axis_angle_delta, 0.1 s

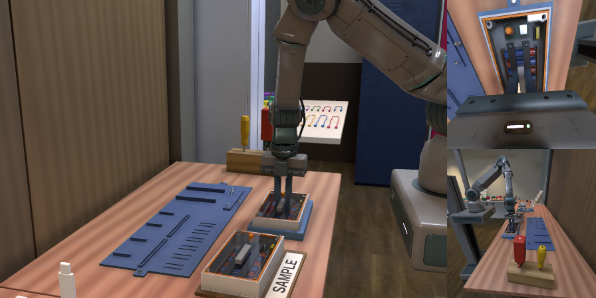R 426 -141 51, 0 0 -100, -100 9 0, 13. Base. Camera 326 1020 470, 21 -95 -24, -98 -21 0

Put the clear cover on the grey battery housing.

position: 0.0 0.0 0.0; rotation: -0.01 -0.01 -1.00 1.1; gripper: 0.6
base: 0.0 0.0 0.0
